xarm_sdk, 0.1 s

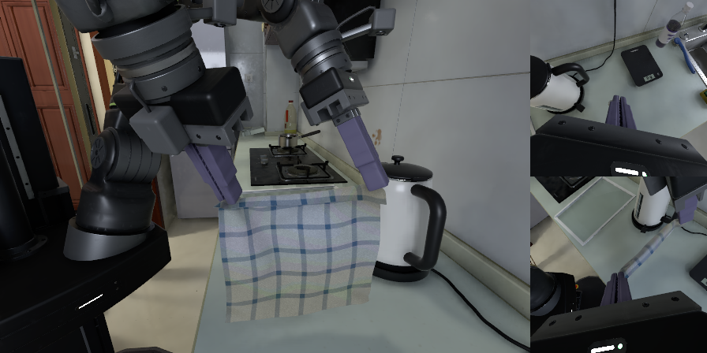R 391 196 1054, -13 48 -87, 97 26 0, 2. L 523 338 1061, 49 8 -87, 16 -99 0, 2. Camera 613 14 1166, -63 71 -31, 75 66 -1
right.set_servo_cartesian([391.1, 195.5, 1054.2, 179.8, -29.9, 105.2])
right.set_gripper_position(14)
left.set_servo_cartesian([522.9, 338.1, 1060.9, 180.0, -29.8, 9.1])
left.set_gripper_position(14)

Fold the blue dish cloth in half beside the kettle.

right.set_servo_cartesian([386.2, 200.3, 1045.5, 180.0, -29.2, 105.1])
right.set_gripper_position(1)
left.set_servo_cartesian([517.5, 342.0, 1051.9, 180.0, -29.1, 9.1])
left.set_gripper_position(12)
